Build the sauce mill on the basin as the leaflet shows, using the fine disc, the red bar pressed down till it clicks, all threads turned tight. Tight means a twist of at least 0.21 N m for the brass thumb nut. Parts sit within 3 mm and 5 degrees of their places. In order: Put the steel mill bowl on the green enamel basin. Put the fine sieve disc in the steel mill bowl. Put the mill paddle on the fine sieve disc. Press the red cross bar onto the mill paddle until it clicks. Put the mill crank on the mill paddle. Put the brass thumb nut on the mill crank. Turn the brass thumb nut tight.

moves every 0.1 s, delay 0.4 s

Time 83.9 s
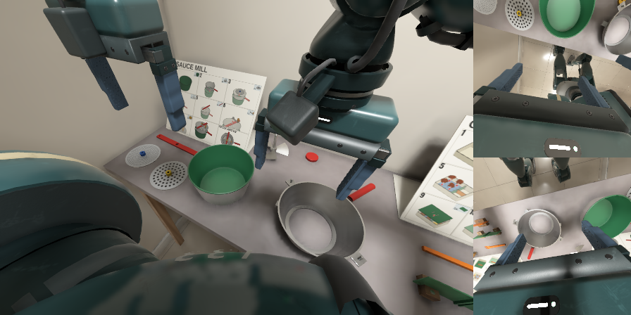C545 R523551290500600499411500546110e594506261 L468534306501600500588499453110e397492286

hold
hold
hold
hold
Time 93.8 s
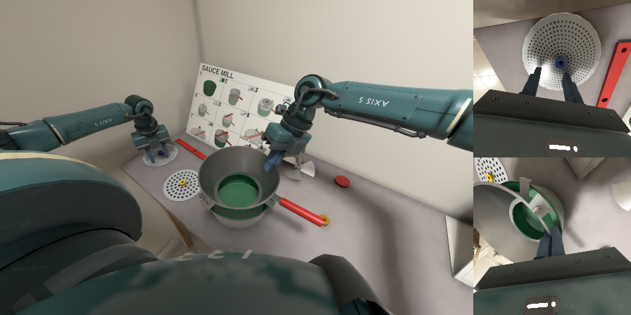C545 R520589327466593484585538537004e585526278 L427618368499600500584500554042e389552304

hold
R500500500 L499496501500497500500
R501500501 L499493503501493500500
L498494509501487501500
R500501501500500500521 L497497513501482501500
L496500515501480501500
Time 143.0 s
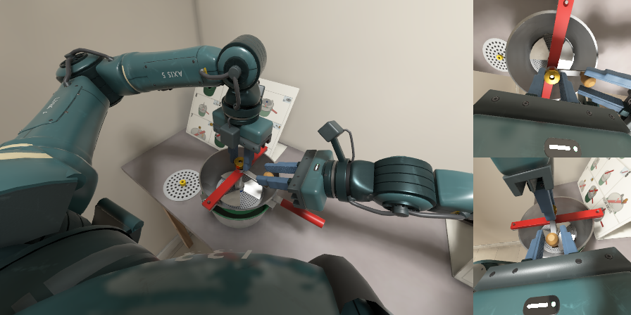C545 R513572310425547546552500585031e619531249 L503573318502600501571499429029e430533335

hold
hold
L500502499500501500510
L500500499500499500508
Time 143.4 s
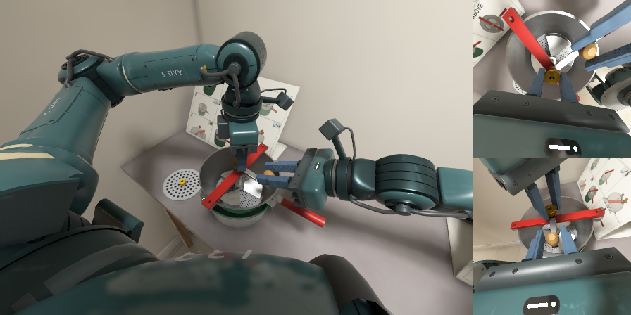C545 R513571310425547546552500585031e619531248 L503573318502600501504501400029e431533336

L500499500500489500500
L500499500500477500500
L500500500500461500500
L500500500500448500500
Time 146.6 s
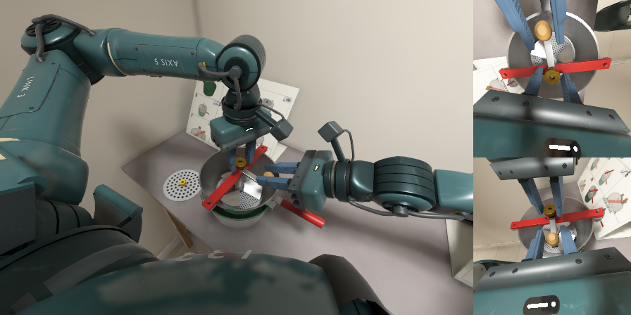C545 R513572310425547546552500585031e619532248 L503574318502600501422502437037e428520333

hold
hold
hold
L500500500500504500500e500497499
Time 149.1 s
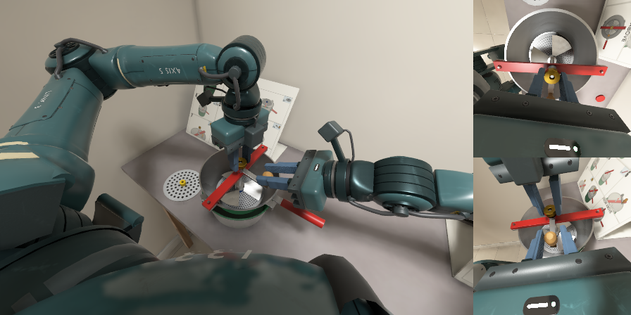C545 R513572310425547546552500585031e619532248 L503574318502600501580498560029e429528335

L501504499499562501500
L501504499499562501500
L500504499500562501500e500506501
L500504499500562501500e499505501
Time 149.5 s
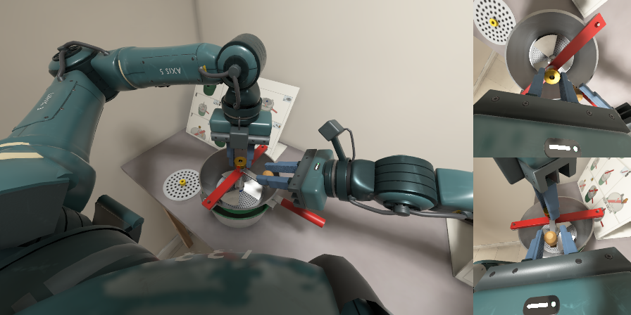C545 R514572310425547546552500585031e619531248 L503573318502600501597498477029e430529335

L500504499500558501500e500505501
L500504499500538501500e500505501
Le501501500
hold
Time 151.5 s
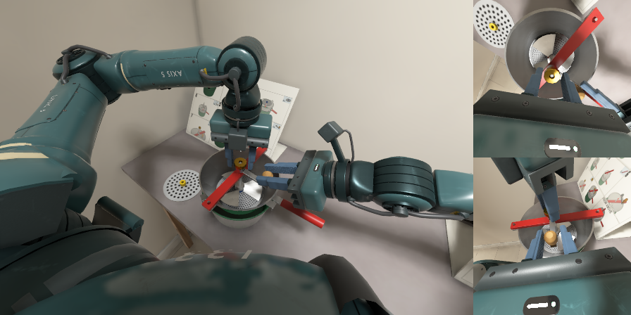C545 R513572310425547546552500585031e619532248 L503574318501600501600499491037e430531335

L500500500500441499500
L500500500500441499500
L500500500500441499500
L500500500500441499500
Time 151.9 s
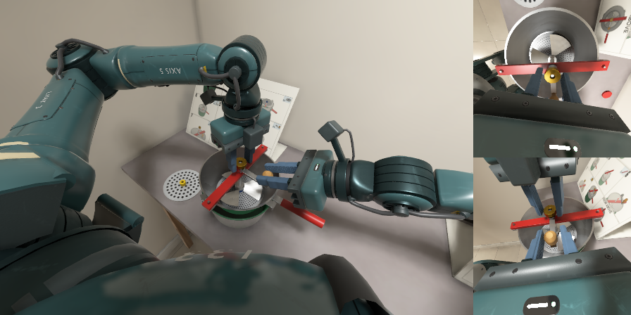C545 R513572310425547546552500585031e619531248 L503574318502600501573498569037e430528335

L500500500499441500500e499493499
L500500500499441500500
L500500500500441499500
L500500500500441499500
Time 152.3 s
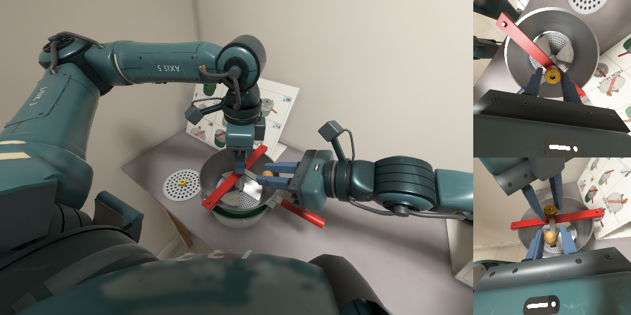C545 R513572310425547546552500585031e619531248 L503574318502600501497499600037e429526334

L500500500500441500500e500492498
L500500500500441500500
L500500500500441500500
L500500500500441499500
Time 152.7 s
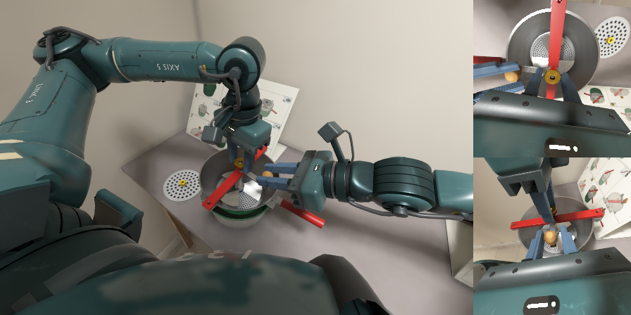C545 R513573310425547546552500585031e619532248 L503574317502600500423501564037e429524334

L500500500500441499500e499492498
L500500500500441499500
L500500500500445500463
L500500500500464500500
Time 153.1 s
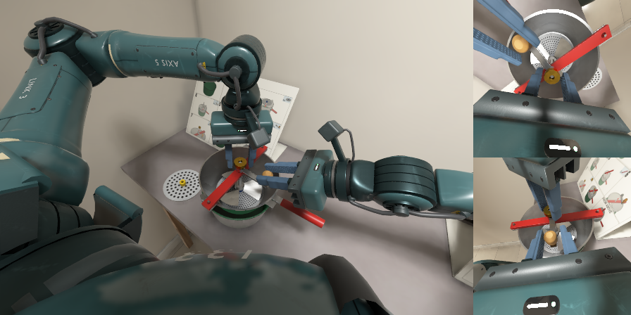C545 R513572310425547546552500585031e619531248 L503574318502600501401502485037e428521333

hold
hold
hold
hold
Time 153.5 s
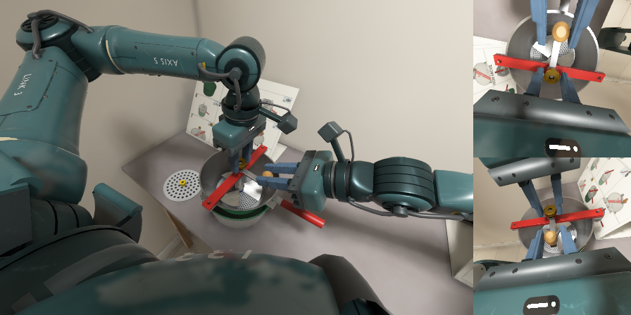C545 R513573310425547546552500585031e619532248 L503574318502600501442502419030e428519332

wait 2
L500500500500504500500
L500502500500524500500
L500504500500546500500e500505501
L500504500500558501500e501504501
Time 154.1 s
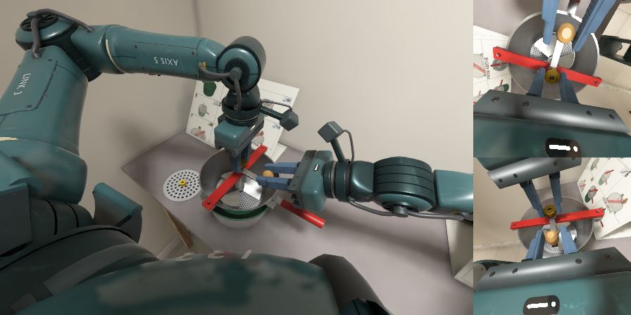C545 R513572310425547546552500585031e619532248 L503574318502600501446502416029e428518332

L500504500500562501500
L500504500500562501500
L500504500500562500500
L501504500500562500500
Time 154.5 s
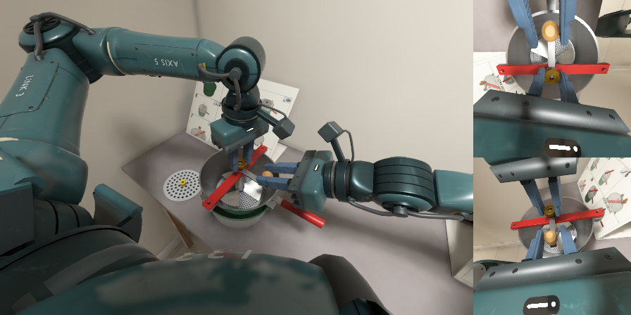C545 R513572310425547546552500585031e619532249 L503574318502600501416502446029e428519333

L501504500500562501500e501506502
L501504500500562501500e501506502
L501504500500562501500e501507502
L501504500500562501500e501507502
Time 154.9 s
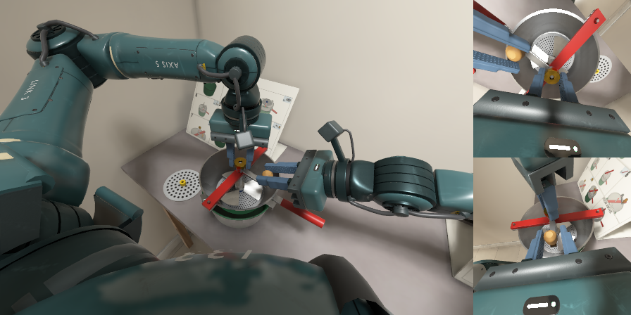C545 R513572310425547546552500585031e619531249 L503574318502600501405502531029e428522333

L501504500500562501500e501507502
L501504500500562501500e501508502
L501504499500562501500e501508502
L501504499500562500500e500507501
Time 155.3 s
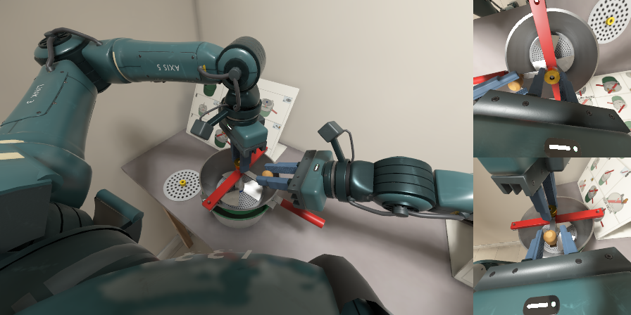C545 R514572310425547546552500585031e619532249 L503574318502600501463500593029e429524334

L501504499500562501500e501505501
L501504499500562501500e502506501
L501504499499562501500e503506501
L501504499499562501500
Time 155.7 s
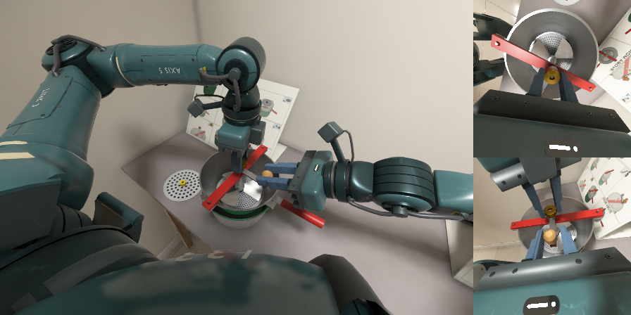C545 R514573310425547546552500585031e619532249 L503574318502600501547498588029e429527334

L501504498499562501500
L501504498500562501500
L500504498500562501500e501506501
L500504499499562501500e499506501
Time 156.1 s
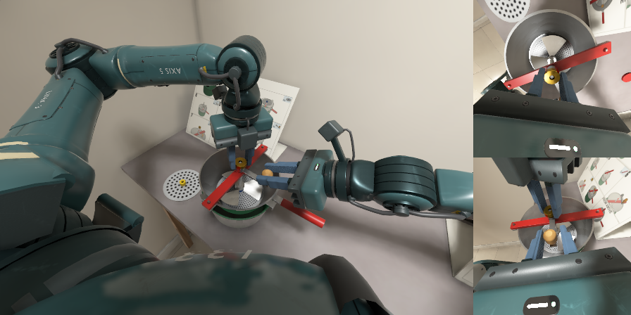C545 R514572310425547546552500585031e619531248 L503574318502600501598498520029e429528335

L500504499499562501500e499506501
L500504499499562501500e500507501
L500504499499558501500e500506501
L500504499499537501500
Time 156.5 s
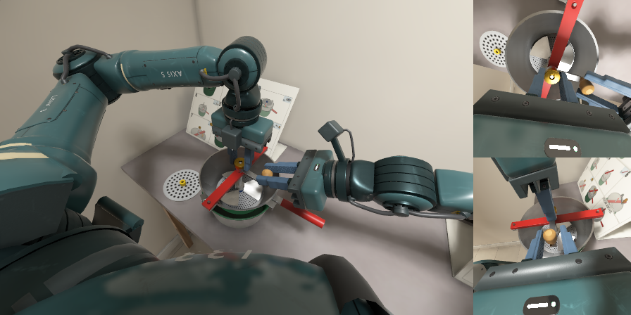C545 R513572310425547546552500585031e619531248 L503574318502600502578500437028e430531335

L500504499500515500500
hold
hold
L500502499499500501510
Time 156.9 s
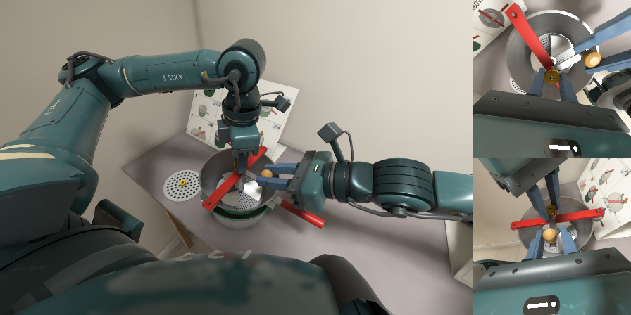C545 R513573310425547546552500585031e619532249 L503575318502600501507501400028e430534336

L500500499499499501509
L500499500500489500500
L500499500500477499500
L500500500500461499500
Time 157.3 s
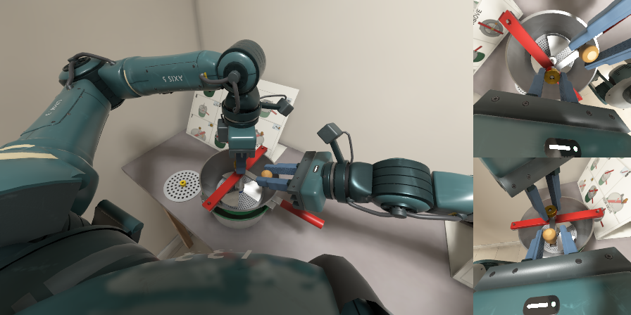C545 R513573310425547546552500585031e619532249 L503575318502600501502501400028e430534336

L500500500500449500500e499493499
L500500500500443500500
L500499500500442499500
L500500500500441499500
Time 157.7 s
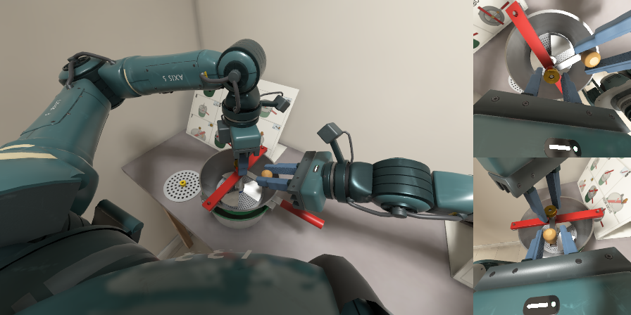C545 R513573310425547546552500585031e619532249 L503575318502600500524500403037e430534336

L500500500500441499500
L501500500500441499500e499493499
L500500500500442500500
L500500500500442500500
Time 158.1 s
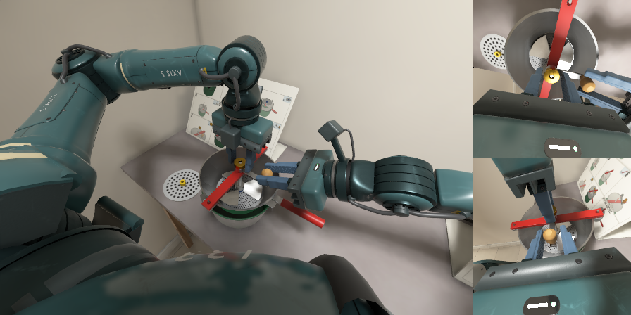C545 R513572310425547546552500585031e619531248 L503574318502600501587499450037e430531335

L500501500500441499500
L500500500500441499500e498492498
L500500500500442499500
L500499500500442499500
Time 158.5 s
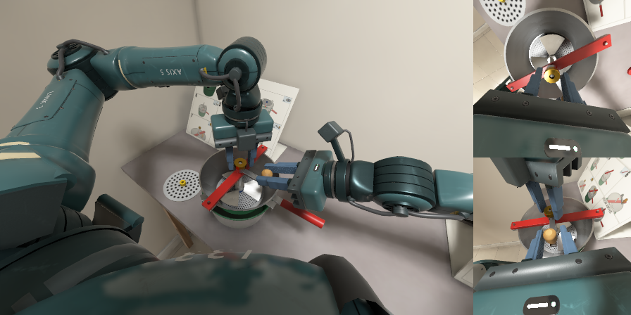C545 R513572310425547546552500585031e619532249 L503574318501600501595498531037e430529335

L500500500500441499500
L500500500500441499500e499495499
L500500500500441499500
L500500500500442499500e499492498
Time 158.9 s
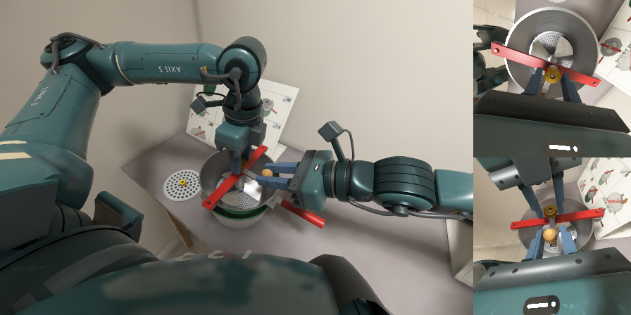C545 R513572310425547546552500585031e619531249 L503574318502600501540498592037e429526334

L500501500499442500500
L500500500499441500500
L500500500500441499500
L500500500500441499500e498491497
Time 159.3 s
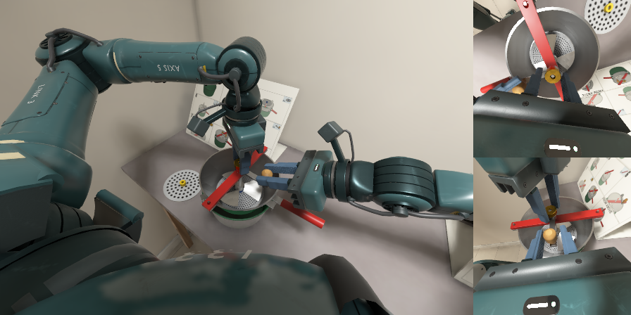C545 R513572310425547546552500585031e619532248 L503574318502600501458500591037e429525334

L500500500500442499500
L500499500500442500500
L500500500500445500463
L500500501500465500500
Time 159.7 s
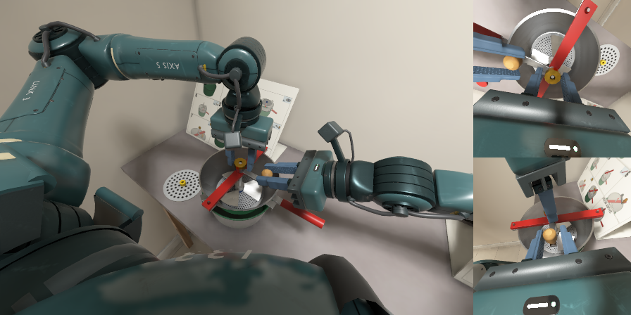C545 R513572310425547546552500585031e619532248 L503574317502600501405502530037e429522333

L500500500500486500500
hold
hold
hold
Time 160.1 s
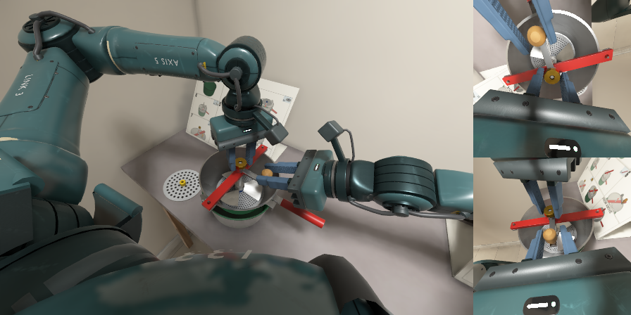C545 R513572310425547546552500585031e619531248 L503574317502600501412502453029e428519332

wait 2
L500500500500503500500
L500502500500520500500
L500504500500539500500
L500504500500548500500e499505501
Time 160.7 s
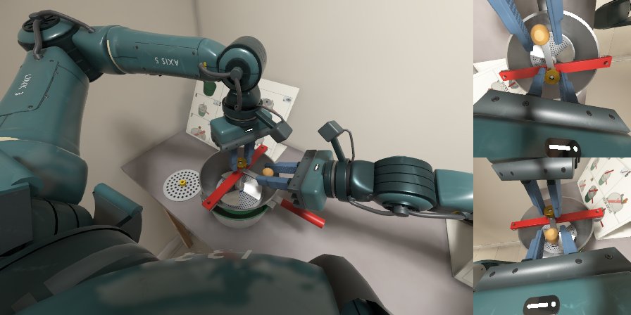C545 R513572310425547546552500585031e619531248 L503574317501600501414502449028e429519332

L500504500500550500500e498505501
L500504500500551500500e500506501
L500504500500551500500e500506501
L501504500500551500500
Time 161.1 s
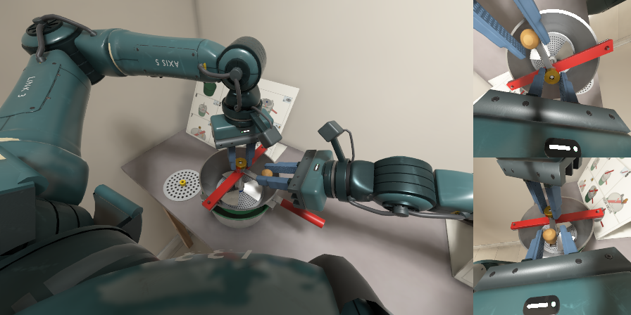C545 R513572310425547546552500585031e619531249 L503574318502600501402502482028e429520333

L501504500500551500500
L501504500500551500500
L501504500500549500500
L501504500500541501500
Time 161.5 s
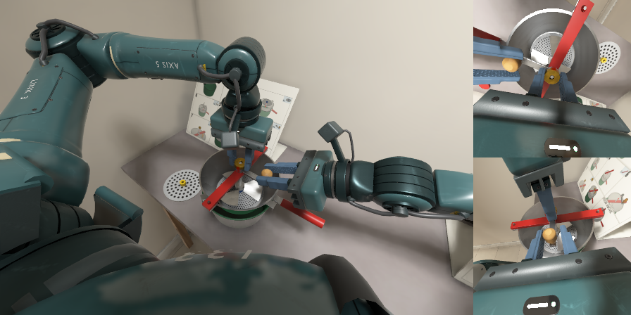C545 R513572310425547546552500585031e619532249 L503574318502600501414501551028e429521333

R501500501 L500500500500489500500
hold
hold
hold
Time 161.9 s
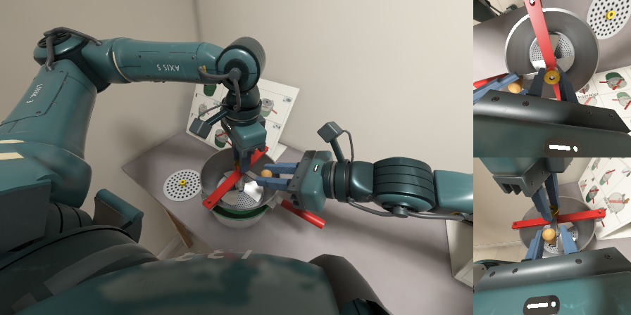C545 R513572310424547546552500585032e619532249 L503574318502600501459500591028e429524334

hold
L500501500500508500500
L500502500500517501500
L499502500500521501500
L499502499499520501500e500500500
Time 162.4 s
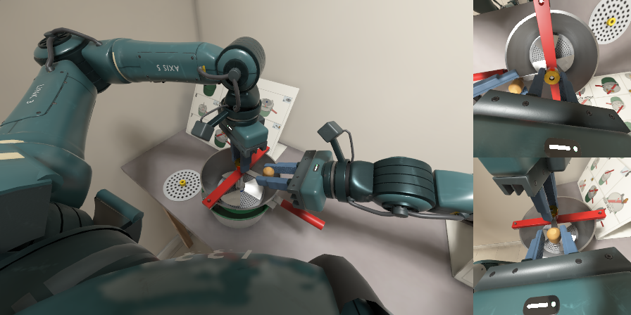C545 R513572310425547546552500585031e619532249 L503574318502600501451500587028e429524334

L499502499499513500500
hold
hold
hold
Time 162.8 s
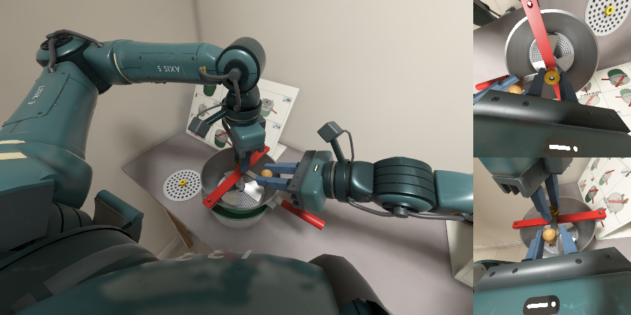C545 R513572310425547546552500585032e619532249 L503574318502600501468499595028e429525334

hold
L499502499500514501500
L499502499500526501500
L500502500500532501500
L500502500500533501500
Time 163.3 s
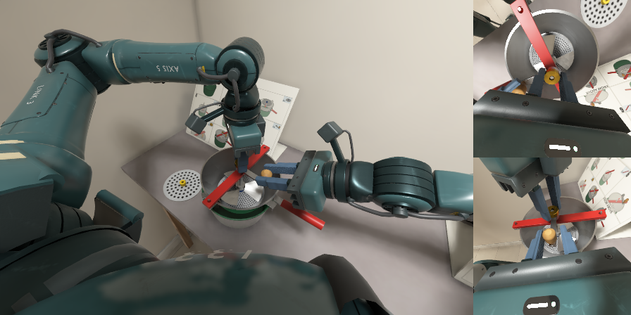C545 R513572310425547546552500585032e619532249 L503574318503600501478499598028e428525334

L500502500500534501500
L499502500500534501500
L500502499500534501500e501500500
L500502499500532501500
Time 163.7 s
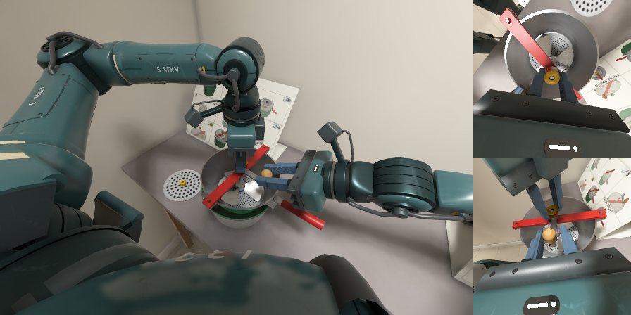C545 R513572310425547546552500585032e619532249 L503574318503600501506499600028e428526334

L500502499500521501500
hold
hold
hold
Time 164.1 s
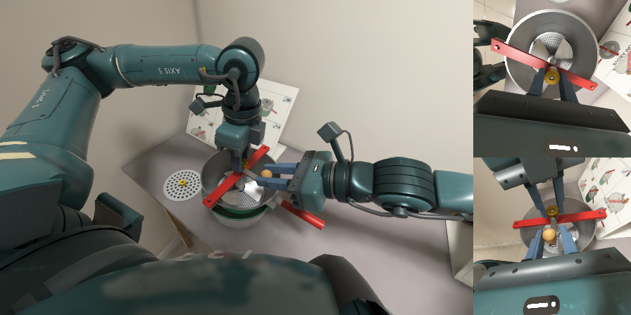C545 R513572310425547546552500585032e619532249 L503574318503600501550498586028e429527334

hold
R500500500500500500500
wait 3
R500500500
hold
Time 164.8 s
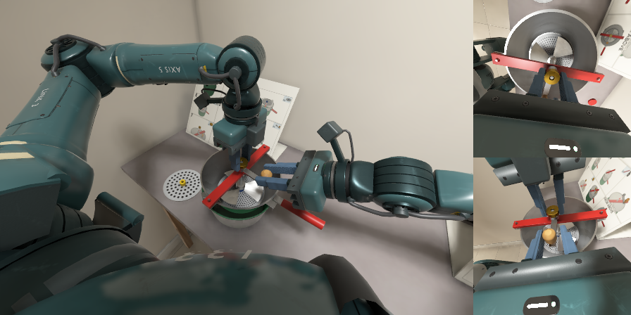C545 R513572310424547546552500585032e619532249 L503574318502600501564498576028e429527334

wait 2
R500500500500500500516 L499501499500497500500
L499500499500494500500
L499500500500494500500
R501499500 L498500500
R505497498 L497500500
R510494495 L496500500
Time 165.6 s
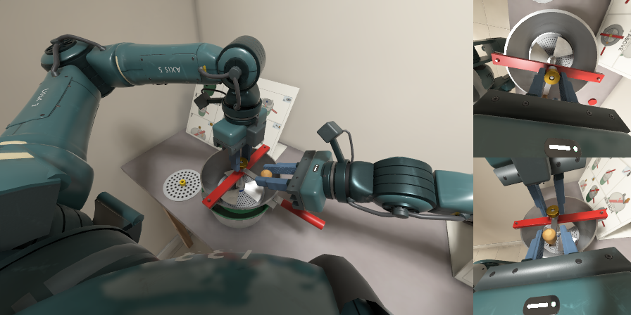C545 R513572310424547546552500585033e619532249 L503574318503600501564497577028e429527334

R519489489 L496500501
R527484484
R532480481 L498500500
R533479479 L499500500
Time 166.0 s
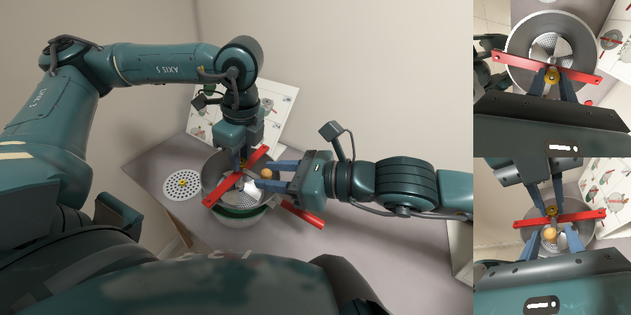C545 R513572310424547546552500585048e619531248 L503574318503600501560497580028e428527334

R532479479
R529482481
R521487486
R514492491
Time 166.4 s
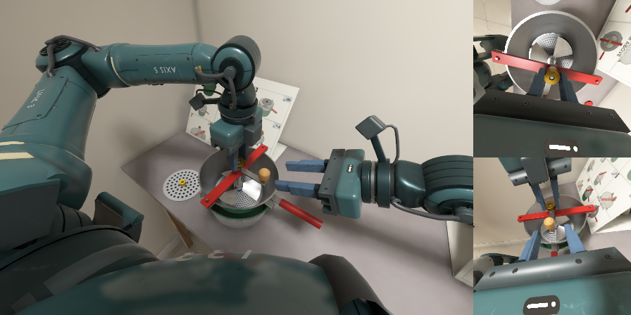C545 R524566304425547546552500585048e625524235 L502574319503600501560497580028e427527334

R506496496
hold
hold
hold
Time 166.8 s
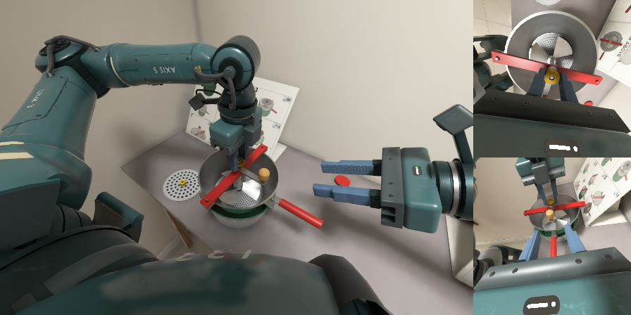C545 R536558296425547546552500585048e630530217 L502574319503600501560497580028e427527334

R500500500
hold
L500500500
L501500500500500501522
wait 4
